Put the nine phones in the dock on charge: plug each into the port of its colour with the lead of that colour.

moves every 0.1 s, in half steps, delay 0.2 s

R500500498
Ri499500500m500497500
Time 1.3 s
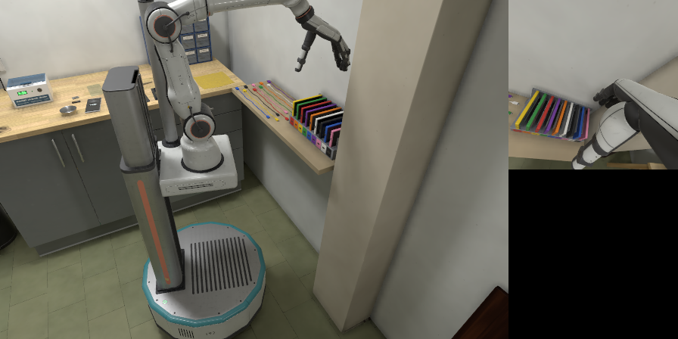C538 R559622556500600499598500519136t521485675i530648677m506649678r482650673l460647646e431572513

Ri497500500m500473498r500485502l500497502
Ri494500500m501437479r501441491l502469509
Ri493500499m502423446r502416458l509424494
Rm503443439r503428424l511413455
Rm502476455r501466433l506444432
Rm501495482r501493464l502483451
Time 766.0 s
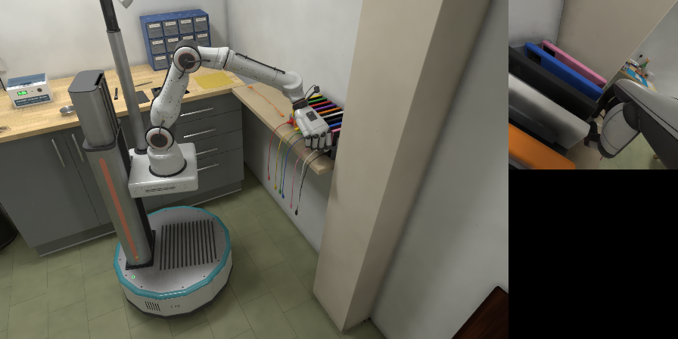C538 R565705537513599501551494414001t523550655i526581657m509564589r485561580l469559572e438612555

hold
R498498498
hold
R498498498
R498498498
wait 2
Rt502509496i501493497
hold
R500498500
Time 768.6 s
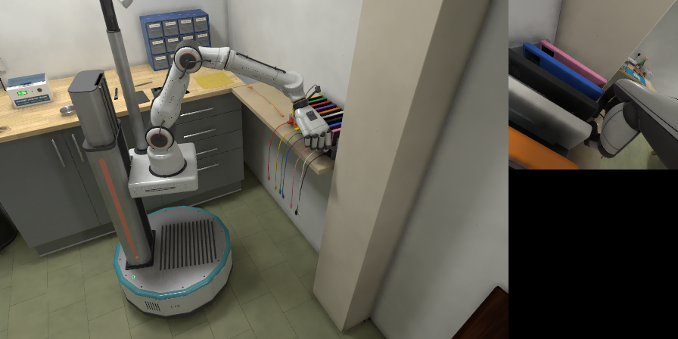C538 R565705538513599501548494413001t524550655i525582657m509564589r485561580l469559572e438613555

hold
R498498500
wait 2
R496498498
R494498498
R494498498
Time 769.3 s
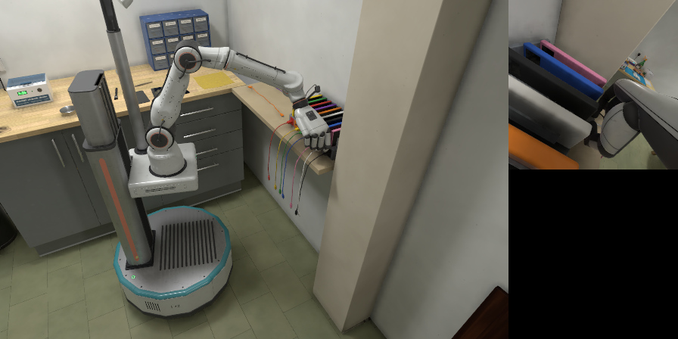C538 R564705538513599501548494413001t524550655i525582657m509564589r485561580l469559572e438612555

hold
hold
R498500498
hold
R498500498
R500500498i502492495
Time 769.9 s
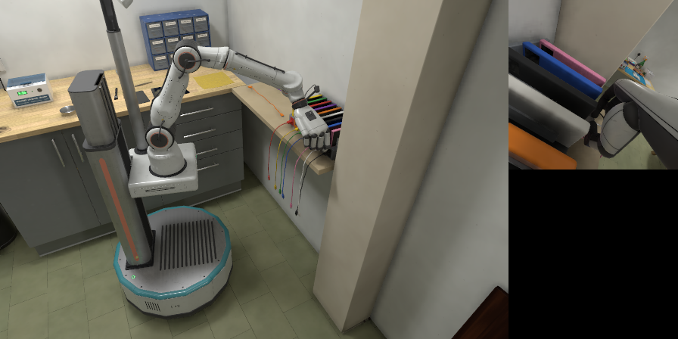C538 R564705538513599501548494413001t524550655i526582657m509564589r485561580l469559572e438612555

R502500500
hold
R500496502
hold
hold
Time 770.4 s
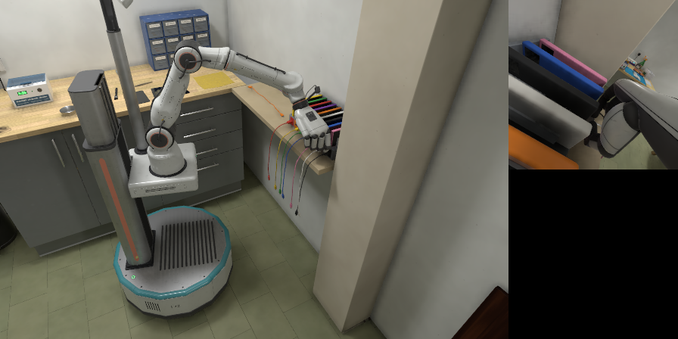C538 R564705538513599501548494413001t524550655i526581657m509564589r485561580l469559572e438612555

hold
hold
R496498498
hold
R494498497
R496498496t502508497i501492496
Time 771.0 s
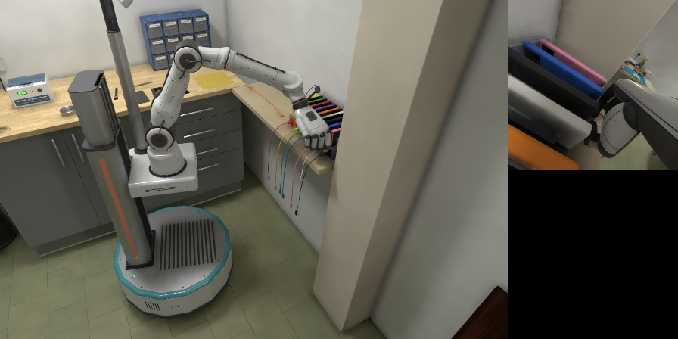C538 R564705538513599501548494413001t524550655i526581657m509564589r485561580l469559572e438612555

R498496496
R500496496
R500498496
R502498498
hold
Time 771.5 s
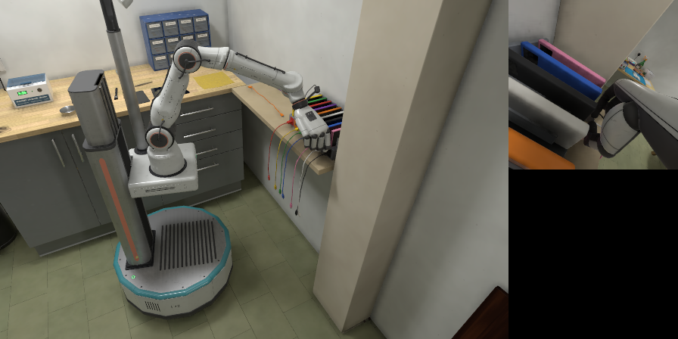C538 R564705537513599501548494413001t525550655i526581657m509564589r485561580l469559572e438612555

R500498500
R500498500
R500498502
hold
hold
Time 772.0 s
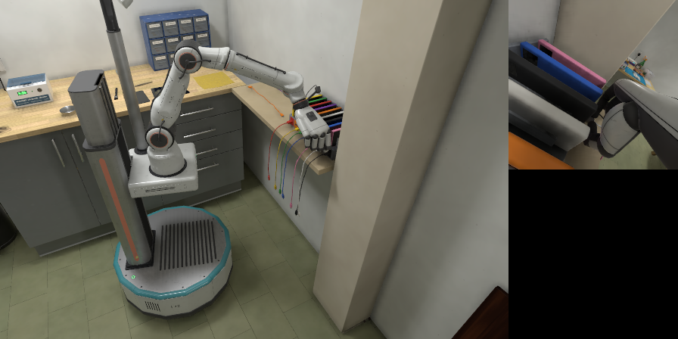C538 R565705537513599501548494413001t525550655i526581657m509564589r485561580l469559572e438613555

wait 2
R496496498
hold
R494498498500496500500
R494498498500492500500
R494496498500490500500
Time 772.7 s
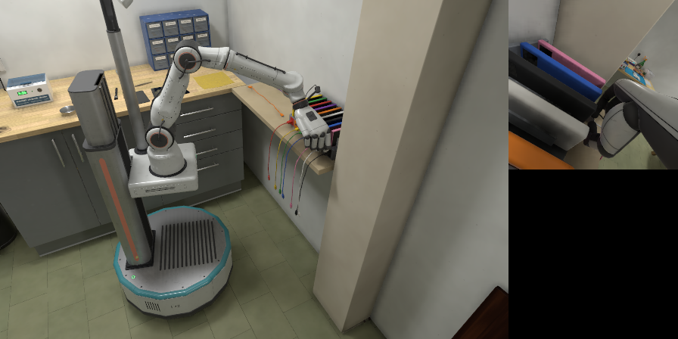C538 R564705537513599501548494413001t525550655i526581657m509564589r485561580l469559572e438612555

R496496500500492500500
R498498502500494500500
hold
hold
hold
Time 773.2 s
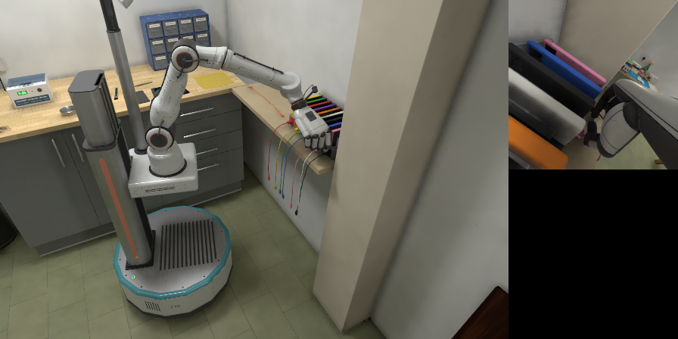C538 R564705537512599501555494416001t525550655i526581657m509564589r485561580l469559572e436611554

R498498500
hold
hold
R498500502
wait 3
R500498500
hold
R498498500
hold
